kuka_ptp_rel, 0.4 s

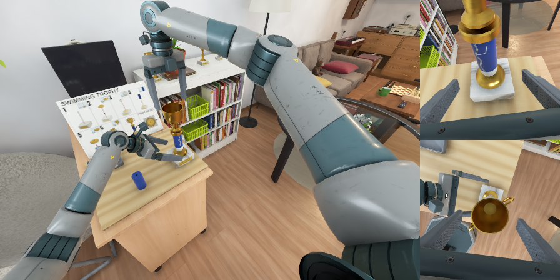R joints 103 16 -85 64 -82 103 -154, 723 -99 332, 0 1 -100, 40 -92 0, 110. L joints 45 11 -36 87 -120 74 -30, 710 -63 90, 24 -71 -66, -95 -32 0, 128. Torso joints 652. Camera 135 -31 635, 70 -27 -66, -36 -93 0

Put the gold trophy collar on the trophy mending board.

R: PTP_REL {A1 -2.08, A2 0.87, A3 -0.55, A4 2.29, A5 -1.10, A6 -1.97, A7 0.54}
L: PTP_REL {A1 -0.02, A2 0.02, A3 0.01, A4 0.05, A5 0.00, A6 0.00, A7 0.02}
L: GRIP(128.0)
